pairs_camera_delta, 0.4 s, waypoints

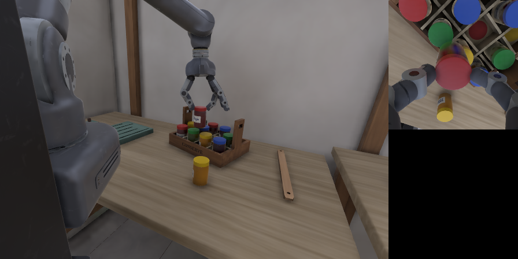R 24 -97 757, 1 95 33, 100 -2 4, 42, tips 0 -34 175, 30 98 175, 0 32 177, -30 98 176. Base. Camera 364, 5 -94 -33

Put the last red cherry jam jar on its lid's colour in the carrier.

position x=+69 y=+9 z=+32 rotation rx=+0.3 ry=+0.6 rz=-0.2 grip=-14 thumb thumb_x=+0 thumb_y=+25 thumb_z=-9 index index_x=+0 index_y=-1 index_z=+0 middle middle_x=+0 middle_y=-37 middle_z=-14 ring ring_x=+0 ring_y=+0 ring_z=+0 | base forward=+0 left=+0 turn_left=+0.0
